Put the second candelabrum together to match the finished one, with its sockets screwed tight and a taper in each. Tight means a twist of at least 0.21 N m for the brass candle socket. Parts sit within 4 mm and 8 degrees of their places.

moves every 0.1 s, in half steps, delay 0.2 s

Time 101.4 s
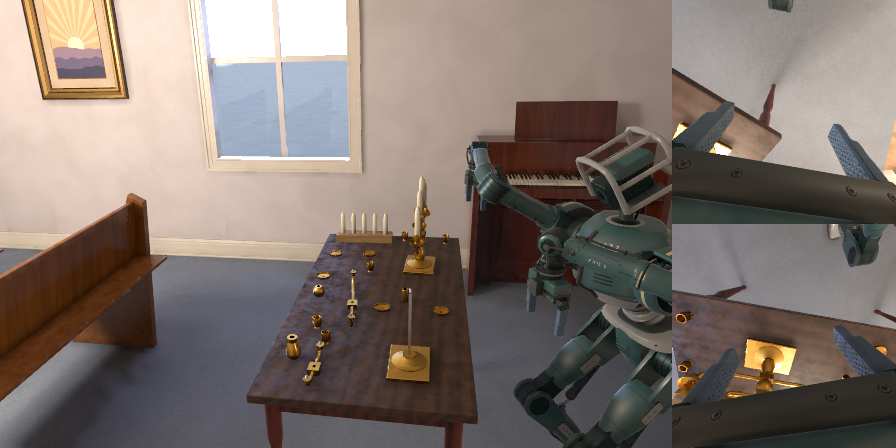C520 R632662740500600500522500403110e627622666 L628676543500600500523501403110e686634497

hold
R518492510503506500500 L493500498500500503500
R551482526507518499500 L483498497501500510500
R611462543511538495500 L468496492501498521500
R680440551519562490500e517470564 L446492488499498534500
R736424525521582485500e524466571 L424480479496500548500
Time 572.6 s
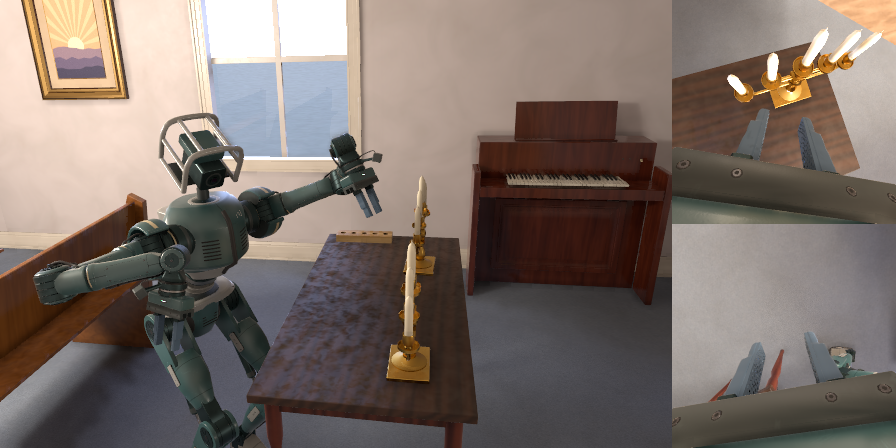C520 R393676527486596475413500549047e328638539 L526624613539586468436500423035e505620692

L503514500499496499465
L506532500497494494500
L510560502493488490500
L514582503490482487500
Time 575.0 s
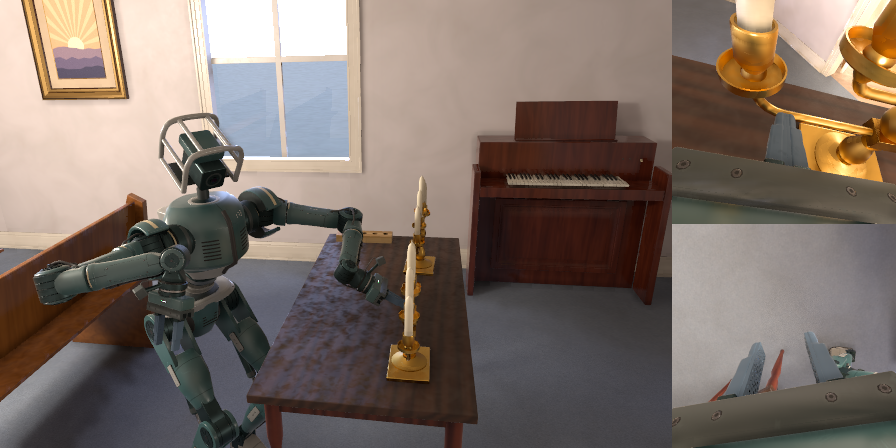C520 R393676527486596475413500549047e328638539 L552700614586550487485500401000e509658694

hold
L503500500
L504500499
L504500499
L504500499
hold
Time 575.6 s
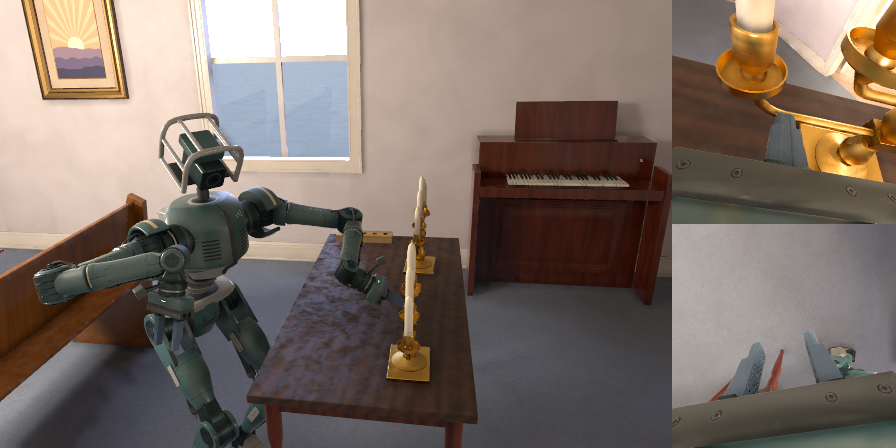C520 R393676527486596475413500549047e328638539 L552700614586550487484500401000e509658694

L504500499
L506500500
L506500500
hold
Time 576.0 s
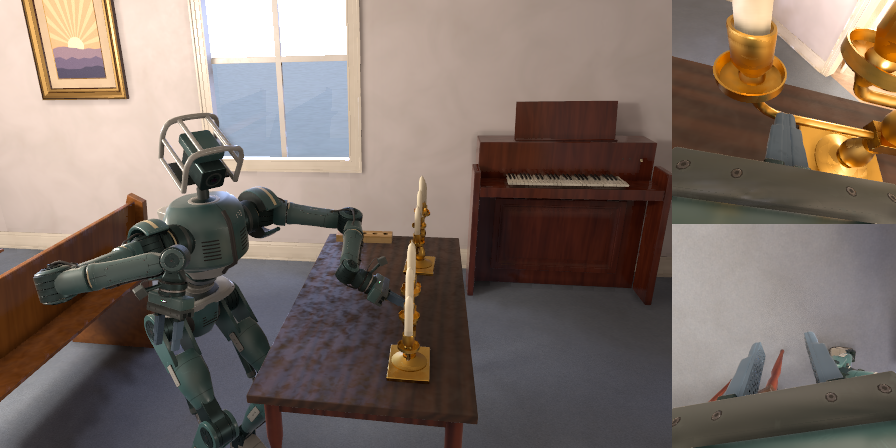C520 R393676527486596475413500549047e328638539 L553700614586550487485500401000e509658694

L508500500
L510500499
L513500499
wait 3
L513498499
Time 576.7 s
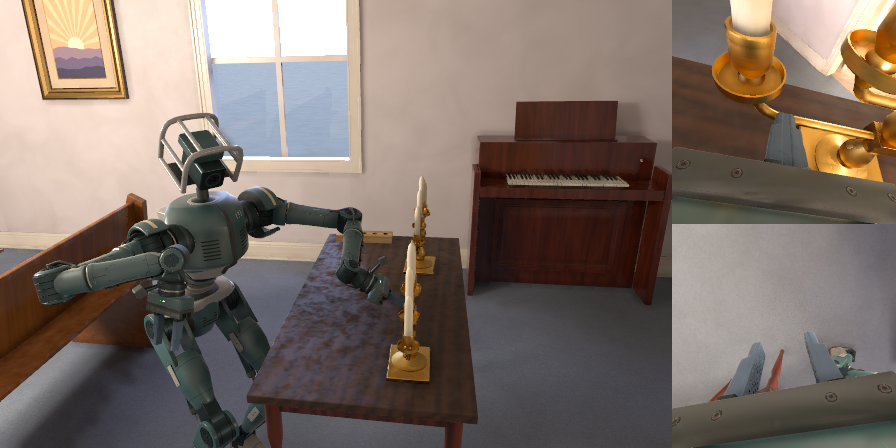C520 R393676527486596474413500549047e328638539 L553700614585551487485500401000e509658694

L516498499
hold
L516498499
hold
hold
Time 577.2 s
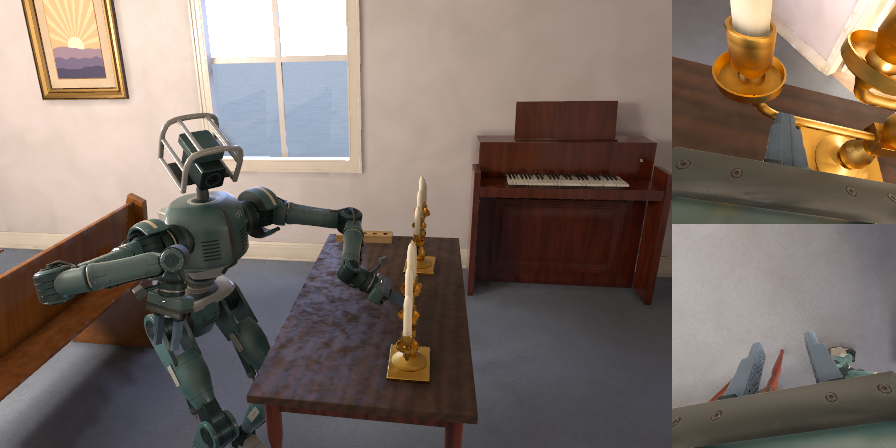C520 R393676527486596474413500549047e328638539 L554700613585551487485500401000e509658694

hold
L499496501500500497540
L482494504
L453494506e501492504
L435486510499500501500
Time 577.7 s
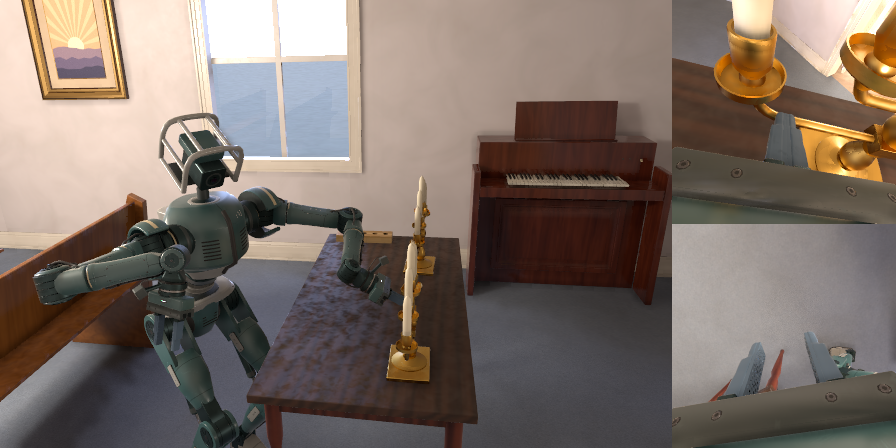C520 R393676527486596475413500549047e328638539 L552700614586550487485501401000e509658694

L426474513500500506500
L423460513501500510500
L423442513504500516500
L425428512504498521500e503460492
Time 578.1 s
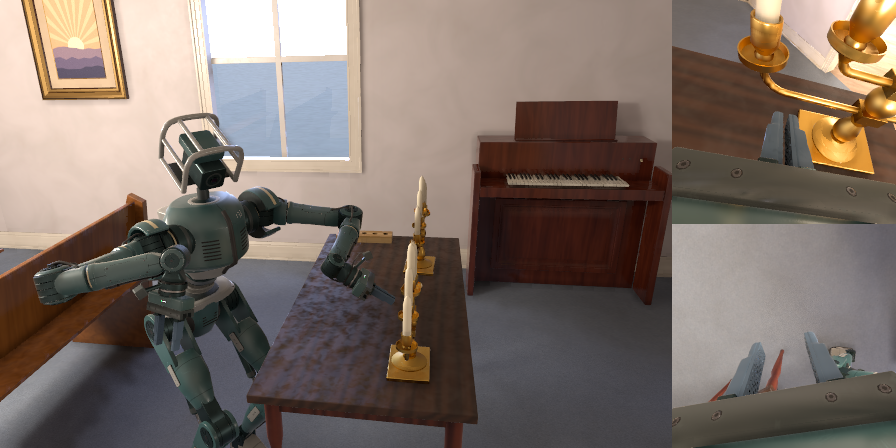C520 R393676527486596475413500549047e328638539 L535693617583555487484500401018e509656696

L428426512504498524500e504442490
Re500498500 L435432510504500521500e500432492
L452448508504500516500e497438491
L469468505503500511500e497456497
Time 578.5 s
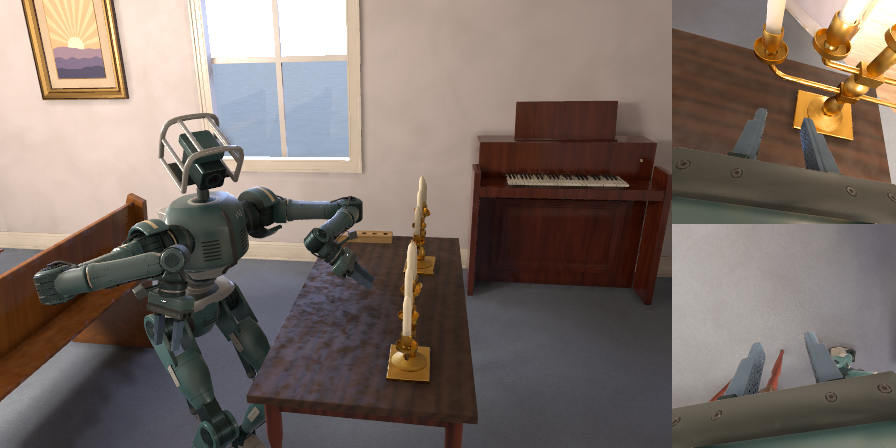C520 R393676527486596475413500549047e328638539 L521679619574566488484499401040e510644694

L486486503e496472496
L496496501e499490499
hold
hold
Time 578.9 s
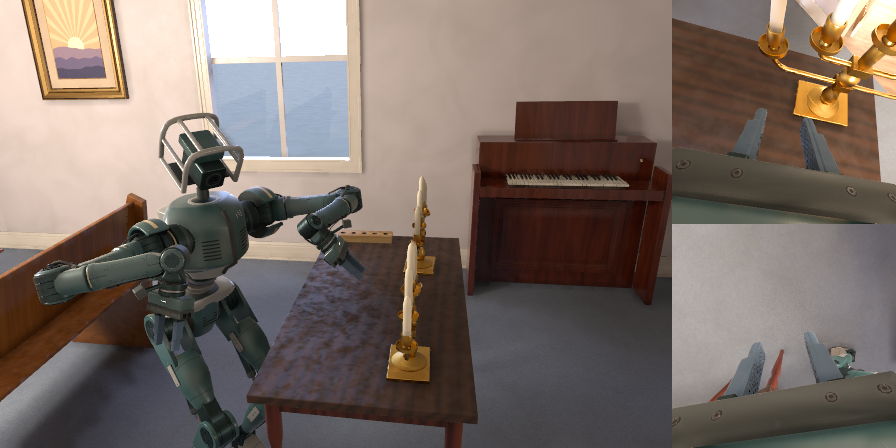C520 R393676527486596474413500549047e328638539 L517675619571570489484500401040e509638694

hold
hold
hold
hold
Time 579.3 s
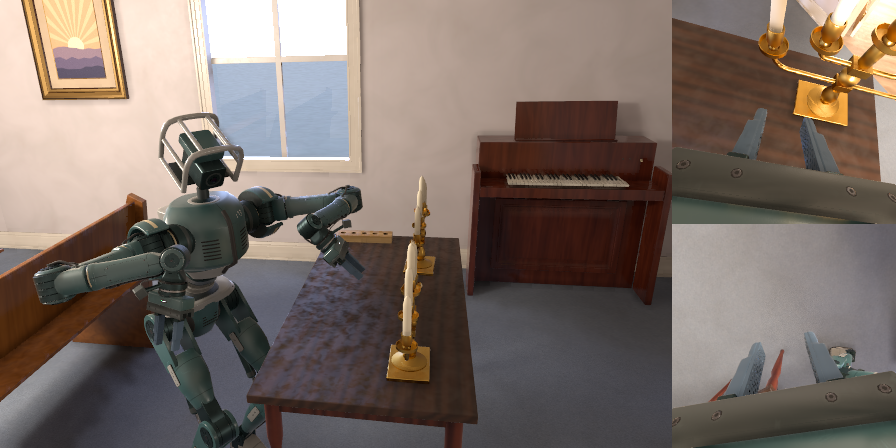C520 R393676527486596475413500549047e328638539 L517675619571570489484500401040e509638694

hold
hold
hold
hold
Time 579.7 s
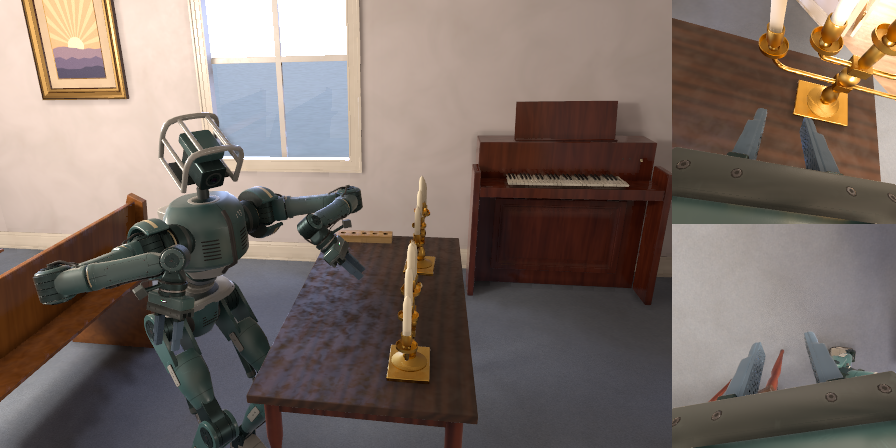C520 R393676527486596475413500549047e328638539 L517675619571570489484500401040e509638694

done
